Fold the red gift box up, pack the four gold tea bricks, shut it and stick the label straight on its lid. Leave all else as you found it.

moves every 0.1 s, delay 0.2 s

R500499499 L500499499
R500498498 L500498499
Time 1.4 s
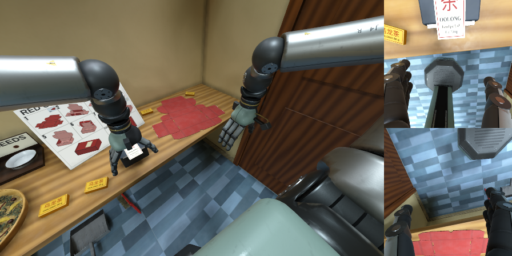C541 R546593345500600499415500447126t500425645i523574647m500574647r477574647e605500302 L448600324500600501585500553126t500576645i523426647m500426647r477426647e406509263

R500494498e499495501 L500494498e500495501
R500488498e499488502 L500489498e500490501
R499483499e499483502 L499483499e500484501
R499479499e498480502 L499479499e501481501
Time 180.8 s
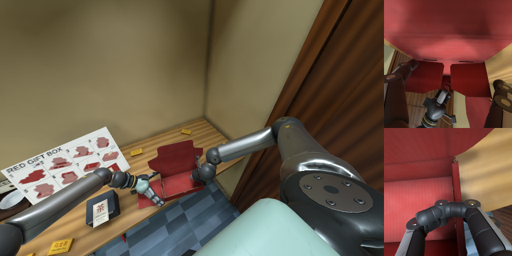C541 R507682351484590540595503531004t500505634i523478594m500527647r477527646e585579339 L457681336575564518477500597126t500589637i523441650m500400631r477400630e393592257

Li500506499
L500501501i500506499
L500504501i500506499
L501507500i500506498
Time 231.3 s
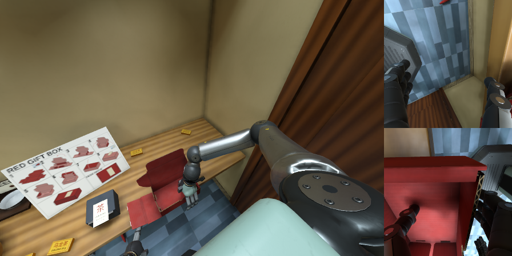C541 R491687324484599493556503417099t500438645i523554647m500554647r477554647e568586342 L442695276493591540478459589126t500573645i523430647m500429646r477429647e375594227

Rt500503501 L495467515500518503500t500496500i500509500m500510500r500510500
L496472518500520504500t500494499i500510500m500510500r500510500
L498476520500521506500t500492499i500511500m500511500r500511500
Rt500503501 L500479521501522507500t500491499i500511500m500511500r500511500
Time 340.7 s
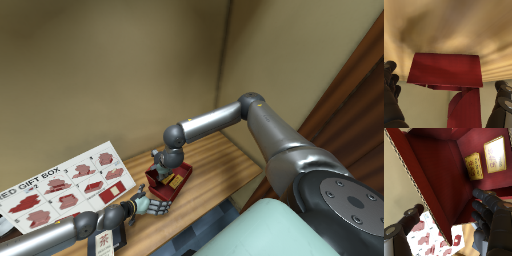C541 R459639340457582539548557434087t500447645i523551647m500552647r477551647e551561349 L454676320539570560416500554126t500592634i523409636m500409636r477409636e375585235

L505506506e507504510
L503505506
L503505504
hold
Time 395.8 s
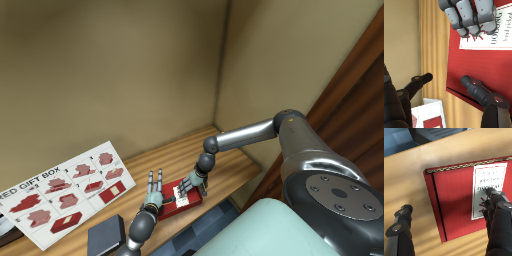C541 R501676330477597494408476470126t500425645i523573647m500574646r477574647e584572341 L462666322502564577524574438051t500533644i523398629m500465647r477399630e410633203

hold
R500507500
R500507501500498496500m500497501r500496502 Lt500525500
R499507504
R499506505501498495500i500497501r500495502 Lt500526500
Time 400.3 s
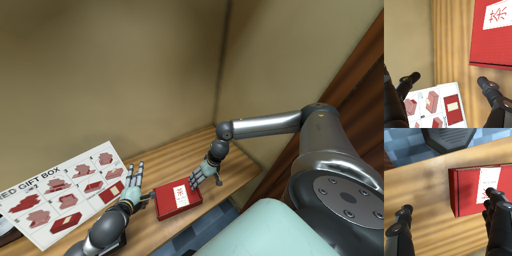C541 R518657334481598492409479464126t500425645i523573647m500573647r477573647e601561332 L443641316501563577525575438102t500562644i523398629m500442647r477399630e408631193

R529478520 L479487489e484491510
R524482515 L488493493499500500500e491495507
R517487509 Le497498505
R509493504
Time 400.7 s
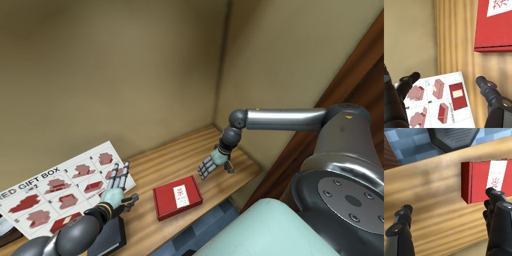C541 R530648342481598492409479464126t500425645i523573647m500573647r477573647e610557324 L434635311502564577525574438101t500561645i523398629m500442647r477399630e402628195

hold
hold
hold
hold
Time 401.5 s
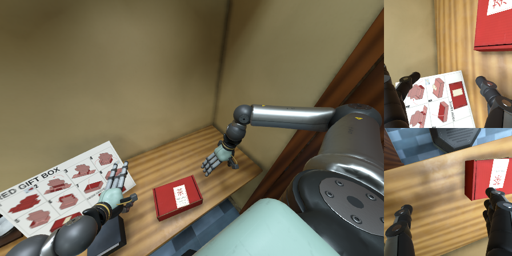C541 R532646343481598492409479464126t500425645i523573647m500573647r477573647e611556323 L434635311502564577524574438101t500560645i523398629m500442647r477399630e402628195

R500500499
hold
hold
hold
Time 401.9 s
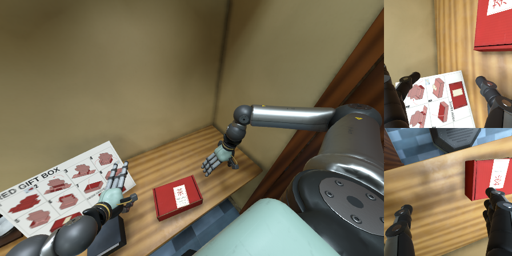C541 R532647343481598492409480464126t500425645i523573647m500573647r477573647e611556323 L434635311502564577524574438101t500560645i523398629m500442647r477399630e402628195

done
